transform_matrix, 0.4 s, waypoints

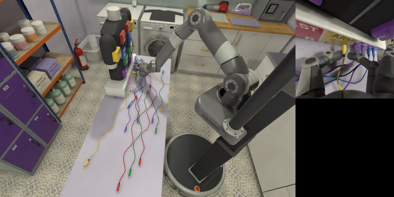R 761 169 45, 74 14 -66, 60 -59 55, 13, tips 0 -19 158, 30 121 160, 0 17 160, -30 124 158. Base. Camera -99 689 887, 51 -39 -76, -58 -82 3
matrix: 0.310 0.598 0.739 0.761 0.798 -0.587 0.140 0.169 0.517 0.546 -0.659 0.045; gripper: 0.013; thumb: 0.000 -0.019 0.158; index: 0.030 0.121 0.160; middle: 0.000 0.017 0.160; ring: -0.030 0.124 0.158
base: 0.000 0.000 0.000

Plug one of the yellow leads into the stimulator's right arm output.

matrix: 0.303 0.604 0.737 0.761 0.800 -0.581 0.147 0.165 0.517 0.546 -0.659 0.040; thumb: 0.000 -0.020 0.158; index: 0.030 0.124 0.157; ring: -0.030 0.124 0.157
